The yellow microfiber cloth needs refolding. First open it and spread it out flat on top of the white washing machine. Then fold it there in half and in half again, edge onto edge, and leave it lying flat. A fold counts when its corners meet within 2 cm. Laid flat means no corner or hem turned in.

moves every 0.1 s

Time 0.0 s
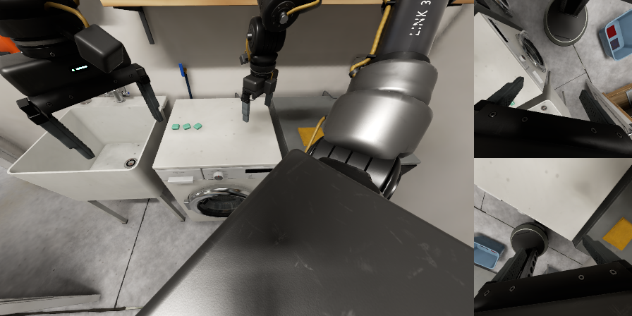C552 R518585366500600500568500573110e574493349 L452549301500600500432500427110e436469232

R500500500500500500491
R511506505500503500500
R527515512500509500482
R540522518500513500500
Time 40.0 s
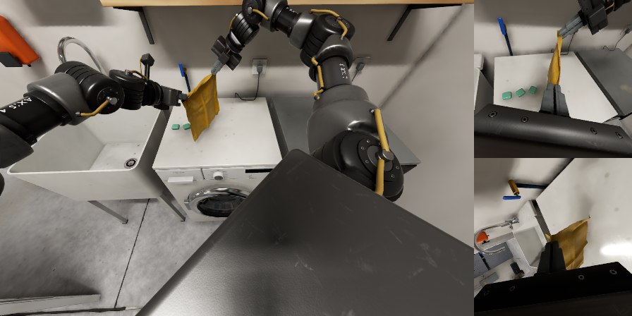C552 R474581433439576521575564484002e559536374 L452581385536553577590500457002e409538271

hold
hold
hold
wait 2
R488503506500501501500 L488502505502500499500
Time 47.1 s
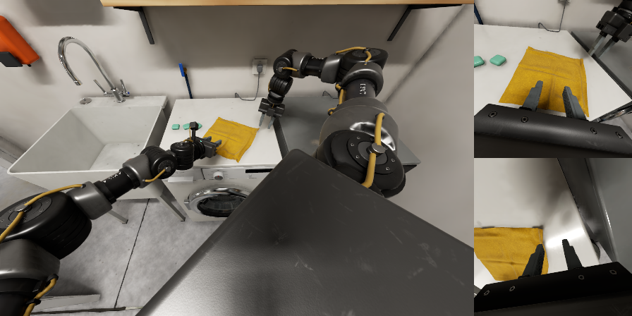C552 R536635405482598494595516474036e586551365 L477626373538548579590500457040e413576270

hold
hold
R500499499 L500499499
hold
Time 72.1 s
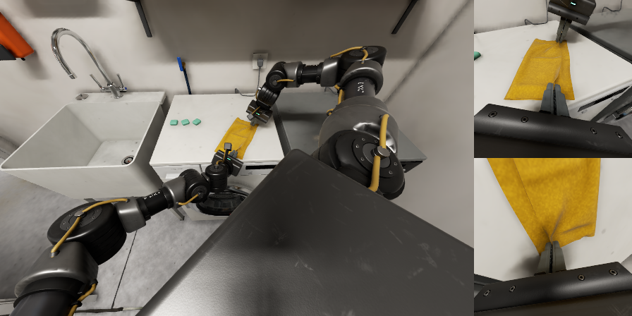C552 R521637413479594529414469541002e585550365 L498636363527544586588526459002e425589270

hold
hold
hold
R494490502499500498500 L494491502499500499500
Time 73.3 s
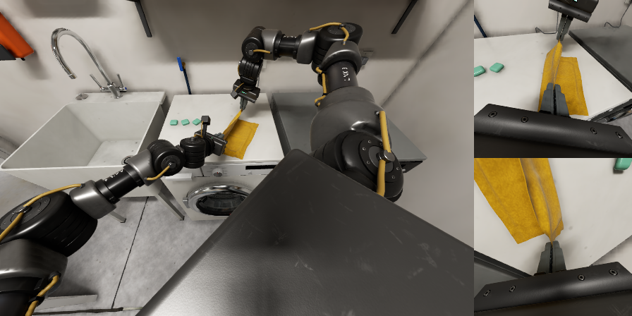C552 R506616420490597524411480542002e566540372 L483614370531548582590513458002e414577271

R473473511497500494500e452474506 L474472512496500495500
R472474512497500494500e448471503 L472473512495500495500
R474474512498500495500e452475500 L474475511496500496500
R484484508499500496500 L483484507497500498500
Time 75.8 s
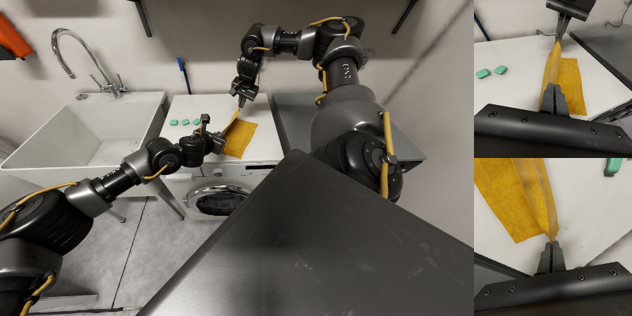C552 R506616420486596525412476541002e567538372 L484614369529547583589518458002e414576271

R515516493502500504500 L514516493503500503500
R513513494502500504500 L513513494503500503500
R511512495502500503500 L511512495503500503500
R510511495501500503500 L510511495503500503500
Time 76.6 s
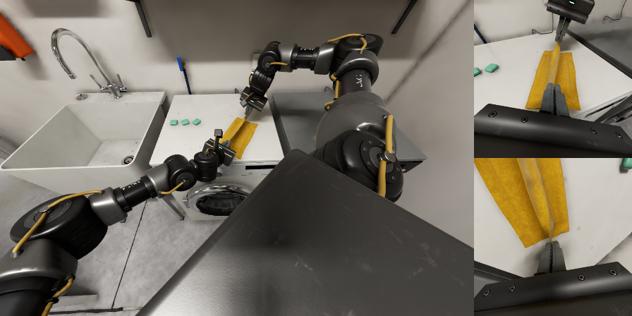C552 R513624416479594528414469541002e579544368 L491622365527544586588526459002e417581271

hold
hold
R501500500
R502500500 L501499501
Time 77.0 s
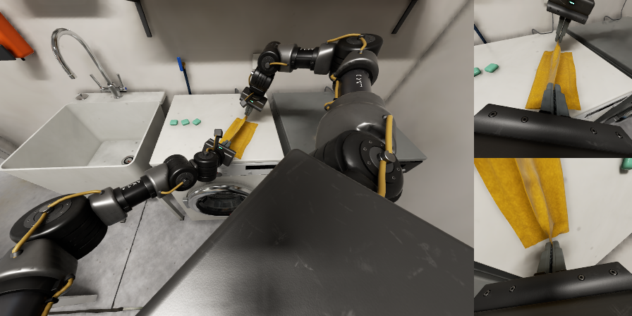C552 R513624416480594528414469540002e579544368 L491622365527544586588526459002e417581271

L502499501
hold
hold
hold
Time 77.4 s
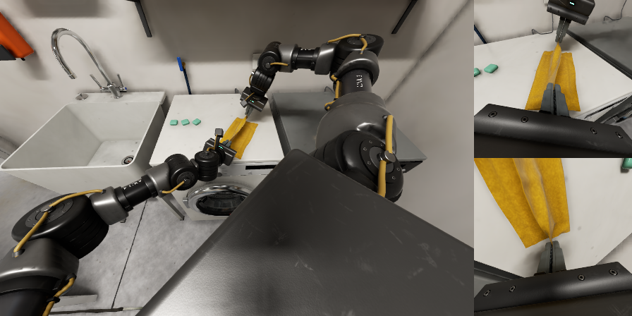C552 R514624416480594528414469541002e580544368 L492622366527544586588526460002e418581271

R499493500 L500494499
R498487501 L500488499
R498484501 L500484499
R499486500 L501486498
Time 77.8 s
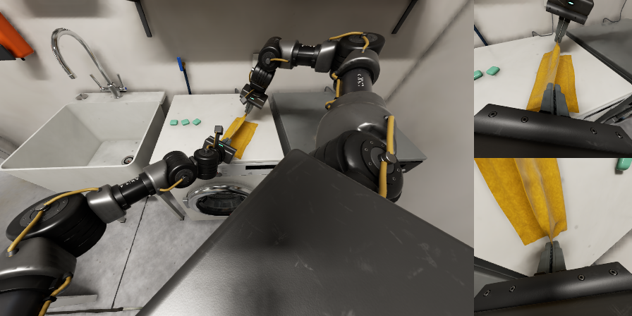C552 R513620417479594528414469540002e580543368 L492618366527544586588526459002e417579271

R504496498 L504496497
R508507496 L508507496
R511513495 L511513495
R511513495 L511512495
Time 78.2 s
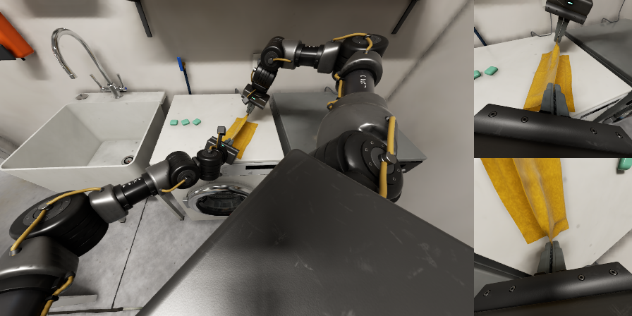C552 R516621415480594528414469540002e582544367 L495619364527544586588526459002e419580272

R507508497 L507508496
R502503498 L502503498
hold
hold
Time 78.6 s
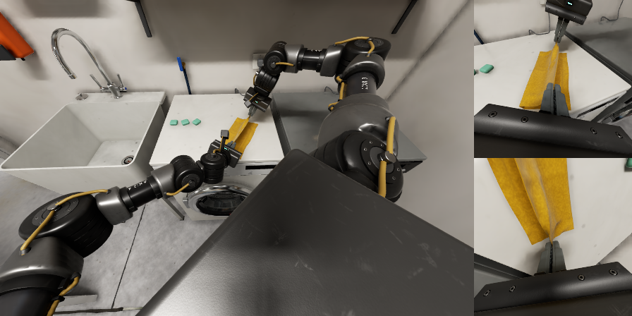C552 R518623414480594528414469540002e584545366 L496621363527544586588526459002e420581272

hold
R503505499 L504504498
R506511498 L507509496501501500500
R507514497 L509512496
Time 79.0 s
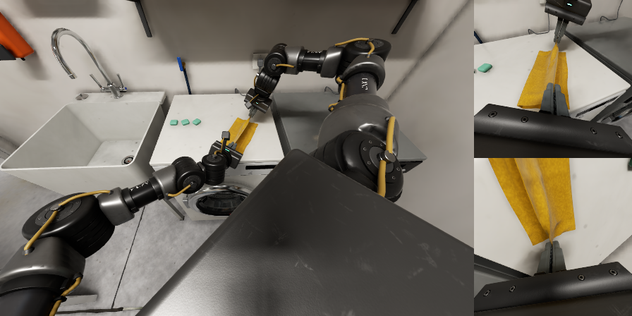C552 R519625414480594528414469541002e585546366 L498623363527544586588526459002e421582272

R507514497 L508513496501500499500
R506513498 L507513496501500499500
R505514497500500498500 L504514497501500498500
R504513497 L503514498500501498500
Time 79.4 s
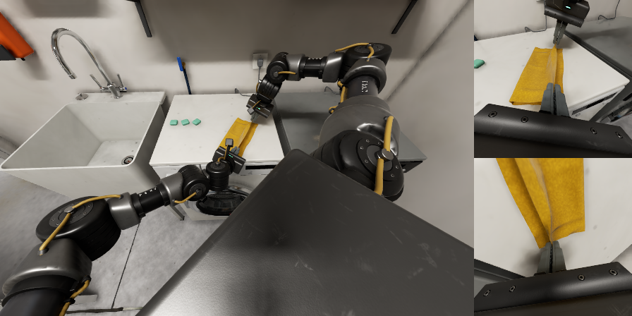C552 R521631413480594528414470541002e586548365 L500629361528542586588525459002e423585271

R504513498499500498500 L502514499499501497500
R505513498499500498500e495499502 L503514498499500497500
R505512498499500498500 L503513498500500498500
R503507498 L502508499
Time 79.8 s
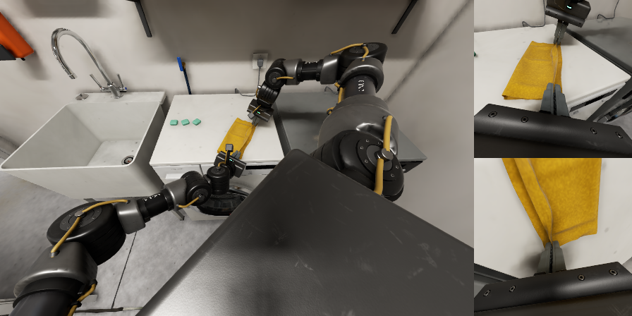C552 R523637412483595527413473541002e585548366 L502634361530542586589521459002e425589270

R501502499500500499500 L500503499500500499500
hold
hold
hold
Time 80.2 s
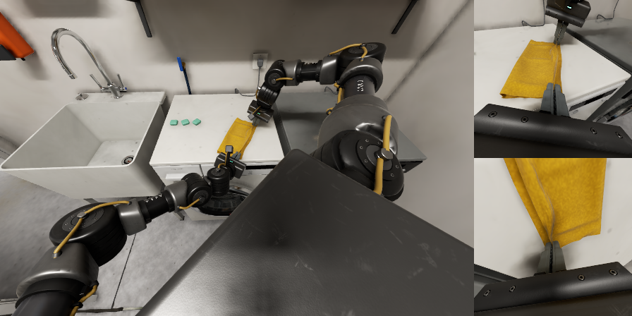C552 R524637412484595527413474541002e584548366 L502635361530542586589520459002e425590270

hold
R500500500500500500511 L500500500500500500511
hold
hold
hold
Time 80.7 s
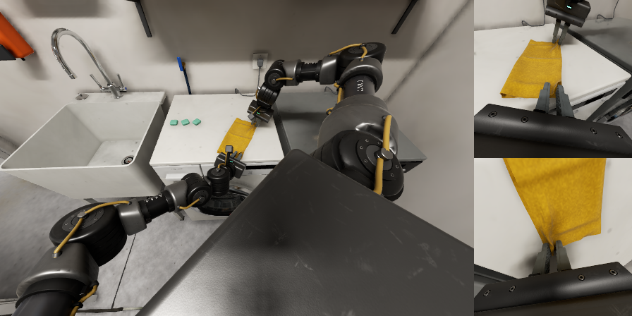C552 R524637412484595527413474541013e584548366 L502635361530542586589520459013e425590270

R500500500499500499503 L500500500500500500504
R503500501498500496500 L502500499499500497500
R506500503496500492504e484499508 L504500499498500494503
R508500504495500489500 L505501499498500492500
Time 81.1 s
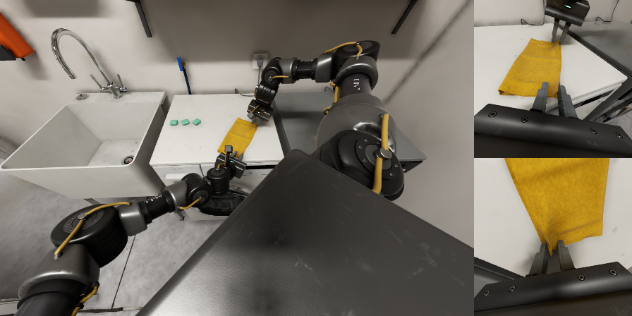C552 R525637413491597523411482542020e581548367 L503635361533541585590515458020e425591269

R508500503495500489500 L506501499498500492500
R508500501496500491500 L507501498497500492500
R510500498497500493500 L509500496497500494500
R511501496497500494500 L508500495498500495500
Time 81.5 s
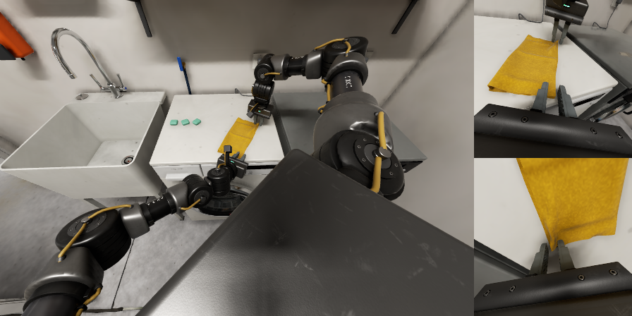C552 R529638413503598517410495542020e574547370 L506636360537541583591504458020e426593268

R509499495498501495500 L507499495499501496500
R505490497498507497500 L502491495499500497500
R501482499499512500500 L498483494499500498500
R499485500500510501500 L498485496
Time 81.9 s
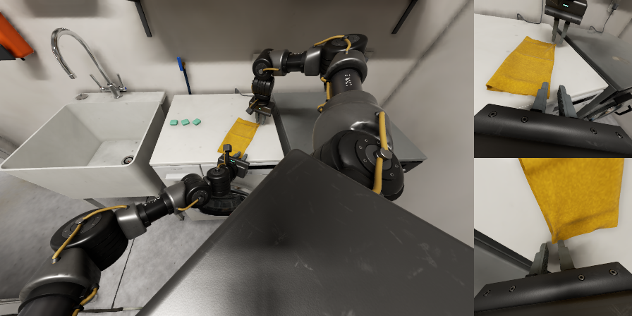C552 R531633412507599515415498552020e573545371 L507631357538541583591500458020e424593268

R500494499500505500500 L499494498
hold
hold
hold
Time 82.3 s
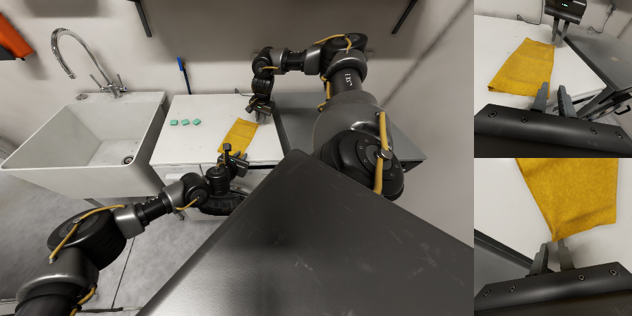C552 R531633412508599514416499554020e573545371 L507631357539541583591500458020e423592268

L499499500
hold
R499499500
R499499500
hold
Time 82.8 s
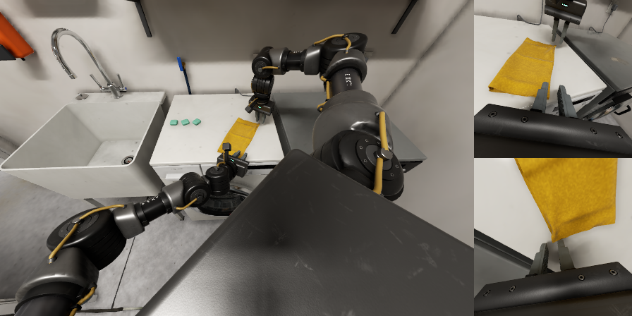C552 R531632412508599514416499554020e572545371 L506631357538541583591500458020e423592268

hold
hold
R497499500500508501500 L497500501500500500503
R494499501499515502500 L495500502500500500506
R492499501499519502500 L493499503
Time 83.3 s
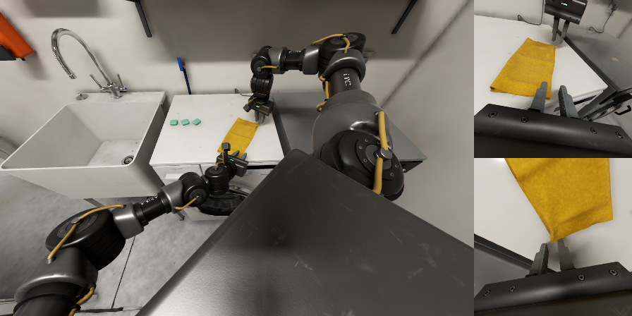C552 R529632412507599513422498562020e571545371 L505631358538541583591500458026e422592268

R492499501499520502500 L493499503500500500503
R492499501499521502500 L493499504
R492499501499520502503 L493500503500500500503
R492499502499520502500 L493500503
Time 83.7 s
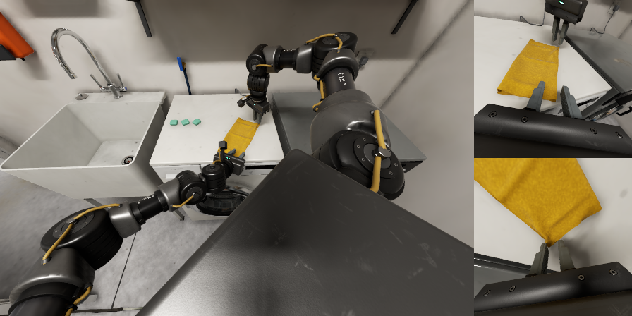C552 R526632413508599509443497582020e567545373 L503631360538541583591500458032e421591268

R492499501499519503500e491495502 L493500503500500500503
R492498501499519503500 L493499503
R492498501500520502500 L493499503500500500503
R493499501499520502500 L493499503
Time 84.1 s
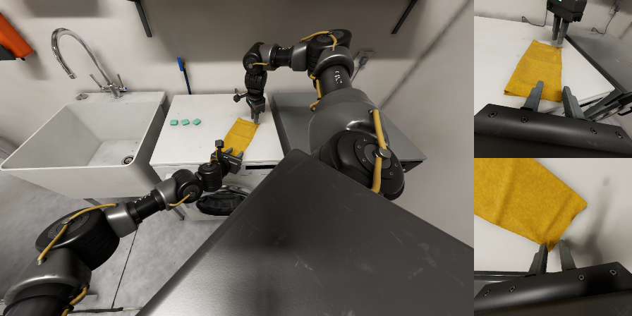C552 R523631414507600506468496595023e563544374 L500630361538541583591500458038e420591268

R492499501499519502500 L493500503500500500503
R492499501499520502500e491498502 L493500504
R492499501499520502500e492497501 L493499504500500500503e498501498
R491498502500520503500 L493499503
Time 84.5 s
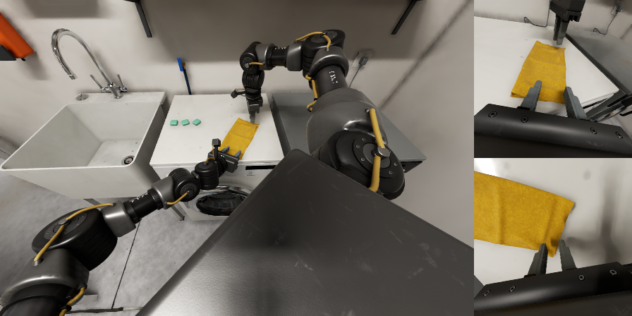C552 R520632414505600503496497600023e560544374 L497631363538541583591500458044e419591267

R492499501500519503500 L494499502500500500503
R492499501499520502500e494498501 L494499503
R492499502499520502500 L493500503500500500503
R491498502499520502500 L492500504
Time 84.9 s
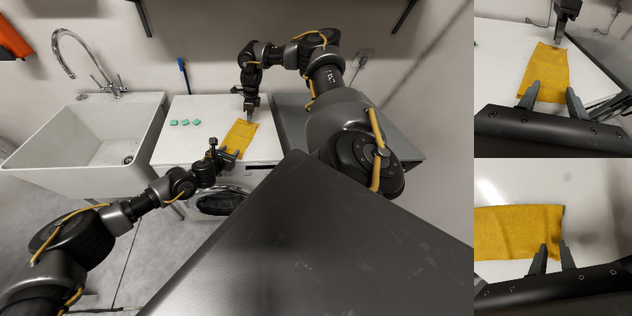C552 R516631415502600501525498597023e557543375 L494630364538541583591500458050e417590267

R491499501499518502500 L493499503
R495499501500511502500 L496499502
R498499500500504501500e499498500
Re499497500
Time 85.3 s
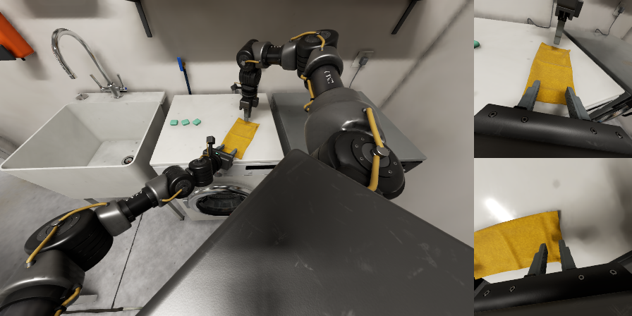C552 R514631415500600500541500591023e556544375 L492630365539541583591500458050e417590267

R500499500500500500500
hold
hold
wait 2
R500500500
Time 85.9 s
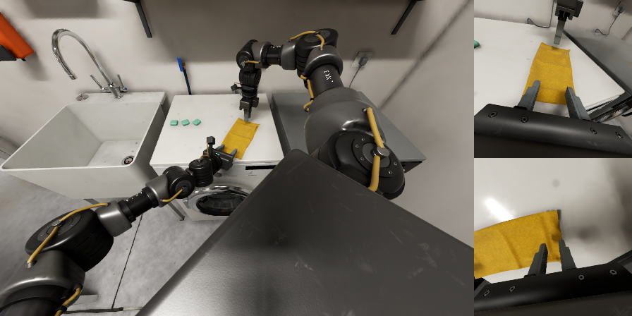C552 R514631416500600500541500591023e556544375 L493631365539541583591500458050e417590267

hold
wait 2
R501512500500500500504 L502505504
R501522500 L504509508
R501521500 L504509508
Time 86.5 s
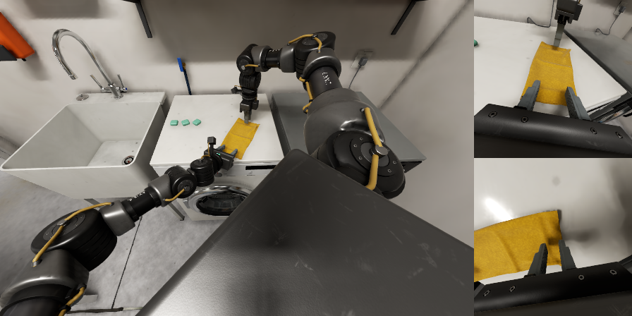C552 R515636416500600500541500591024e555546376 L493633367539541583591500458050e419591267

R500512501 L503505505
R499508500 L501503503
R499506499 L501502502
R500505499500500500497
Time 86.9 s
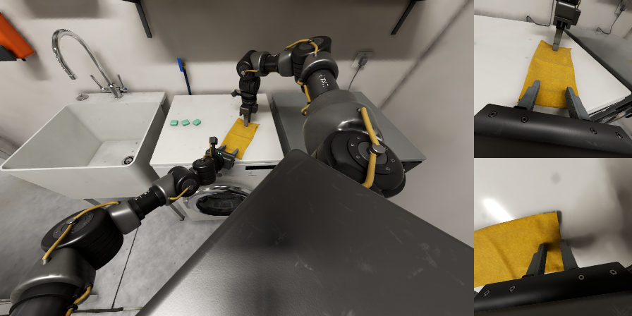C552 R514639416500600501541499591027e554548376 L494634368539541583591500458050e422592268

R500505500500500500509 L500502501
hold
R501505499499500500497
hold
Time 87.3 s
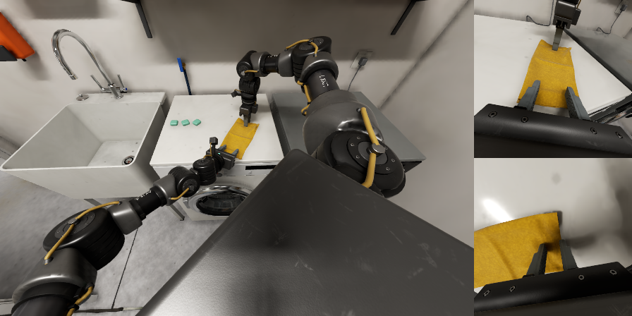C552 R514639416500600501541499591026e555548376 L494635369539541583591500458050e422592268

R501505500 L500500501
hold
R501505500500500500494
hold
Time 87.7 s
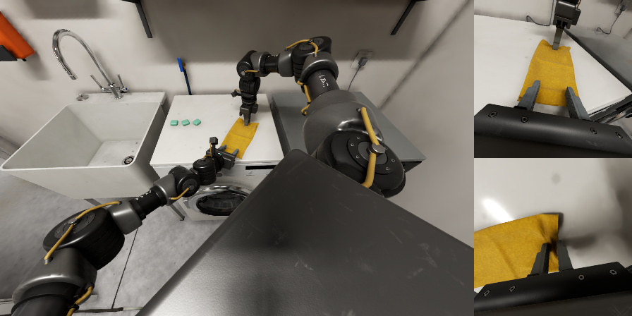C552 R514639416500600501541499591016e555548376 L494635369538541583591500458050e422592268

hold
hold
R500505499499500500494
hold
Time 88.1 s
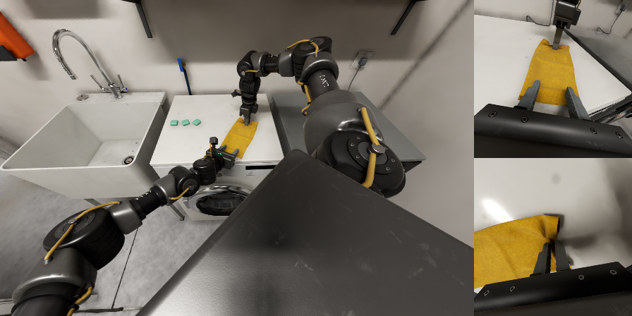C552 R514639416500600501541499591010e555548376 L494635369539541583591500458050e422592268

hold
hold
R501505499499500500497
hold
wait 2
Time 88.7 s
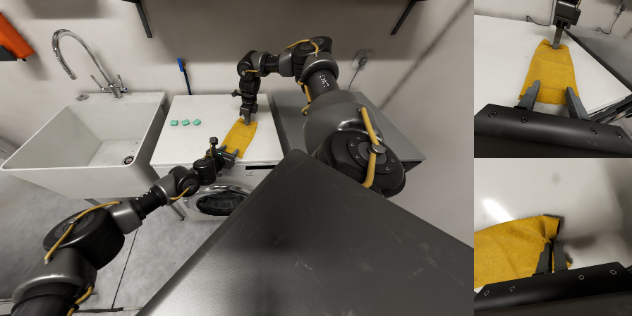C552 R514639416499600501541499591006e555548376 L494635369539541583591500458050e422592268

R501505500499500499495
hold
R501505500
R501505500500500500500
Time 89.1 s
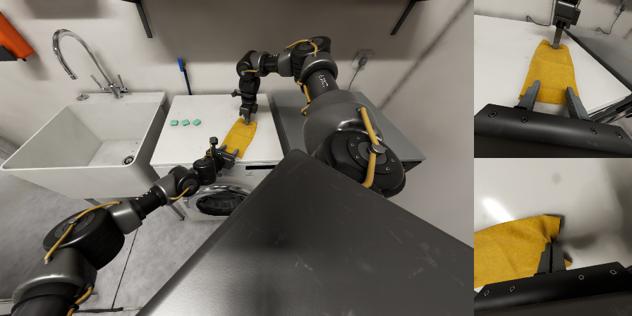C552 R514639416500600500541500591002e554548376 L494634369539541583591500458050e422592268

L500502501
L500505501
L500507501
L500507501
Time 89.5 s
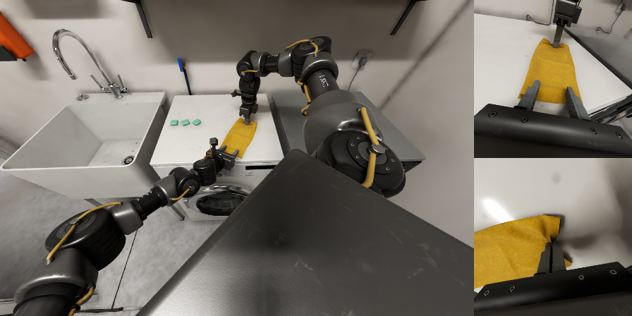C552 R514639416500600501541499591002e555548376 L494636369538541583591500458050e423593268

L500506500
hold
hold
hold
hold
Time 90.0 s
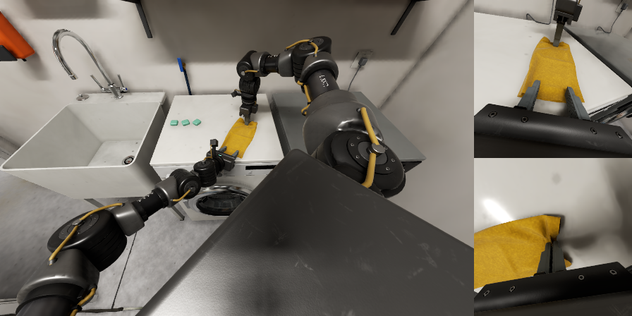C552 R514639416500600501541499591002e555548376 L494637369539541583591500458050e423593268

R500496498
R499487496
R496474491
R494465485e507478497
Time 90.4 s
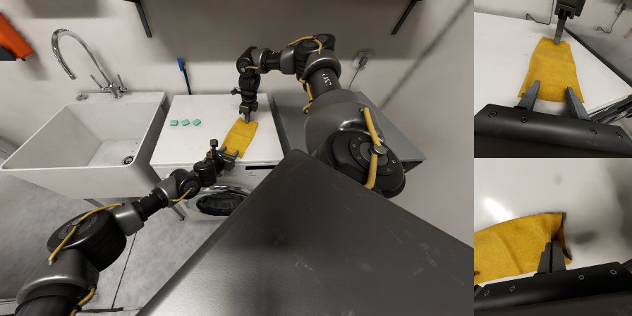C552 R514634414500600501541499591002e556546375 L494637368539541583591500458050e423593267

R492465481e507474496
R491471480e506478496
R491475481e502482497
R492477481e502484497
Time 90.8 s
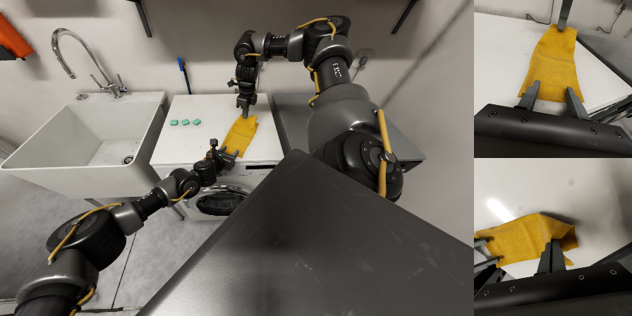C552 R510621406500600501541499591002e559536374 L494636368539541583591500458050e423593268

R491480479e502486497
R491486476e501487497
R489488475e500486497
R490489477e499489498
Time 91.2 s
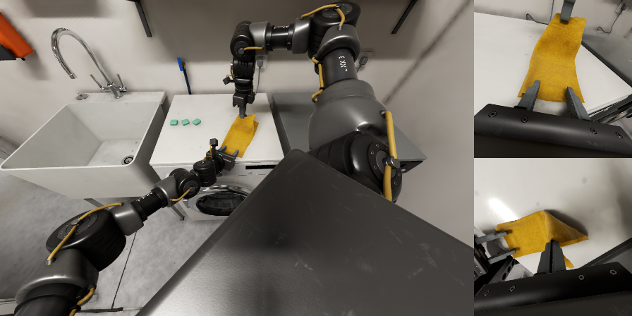C552 R506614397500600501541499591002e560530373 L494636368539541583591500458050e422593268

R494493486
R498498495
hold
hold
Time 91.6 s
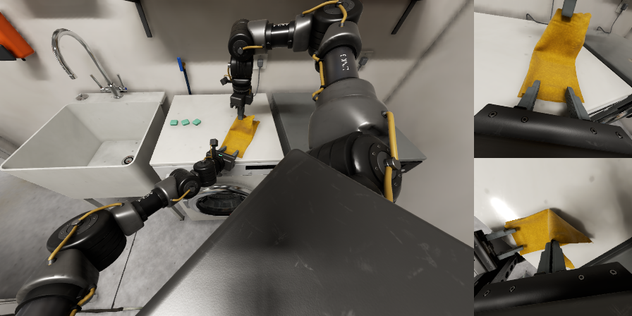C552 R505613393500600500541500591002e559529372 L494637368539541583591500458050e423593267

hold
hold
R500500500
hold
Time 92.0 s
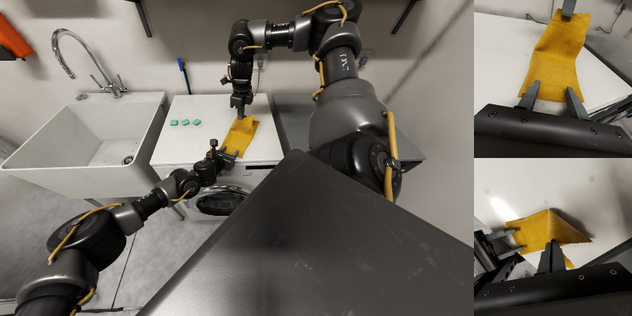C552 R505613393500600500541500591002e559529372 L494637368539541583591500458050e423593268

hold
R501501502
R504506511
R508511520
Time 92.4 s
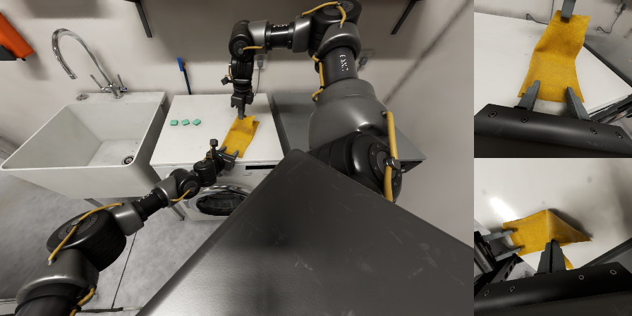C552 R506614396500600500541500591002e559530373 L494637368539541583591500458050e423593268

R511515526
R512516527
R510519524
R509522521
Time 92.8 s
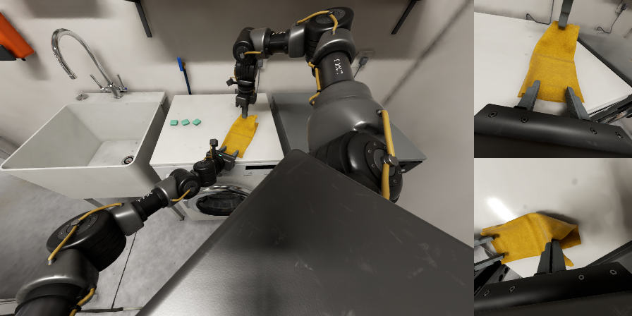C552 R510621406500600500541500591002e558533373 L494637368539541583591500458050e422593268

R508524520
R508524520
R507528518
R506530515
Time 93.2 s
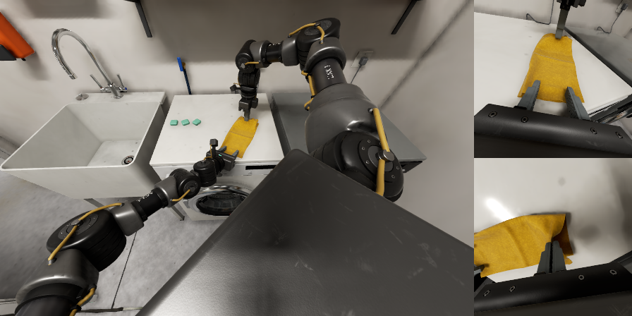C552 R514632414500600500541500591002e555539375 L494637368539541583591500458050e423593268

R505525510
R503517505500500500538
R501508502
hold
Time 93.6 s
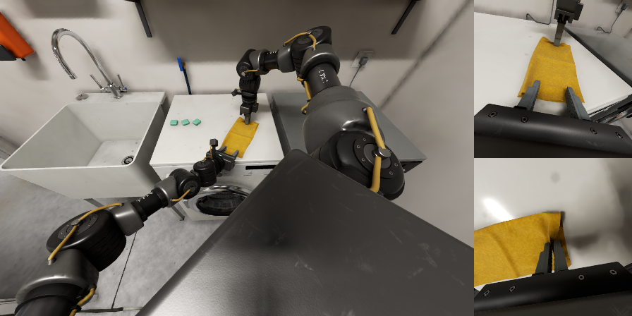C552 R515638416500600500541500591013e553543376 L494637368539541583591500458050e423593267

hold
hold
hold
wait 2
R501501503
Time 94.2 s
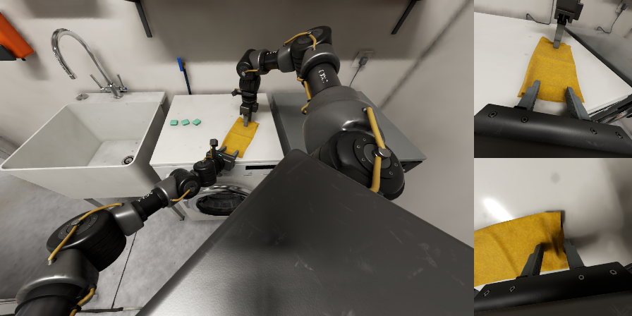C552 R515638416500600500541500591040e553543376 L494637368539541583591500458050e423593268

R502502506e501507501
R504502510e499509501
R506501512
R506501513
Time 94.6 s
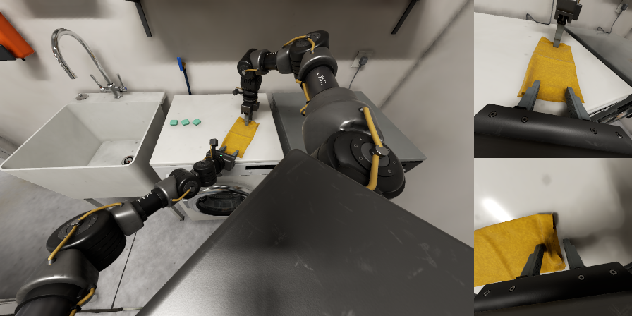C552 R516638420500600500541500591040e552545376 L494636368539541583591500458050e422593268

R506500513
R506500514
R505498513
R503489507
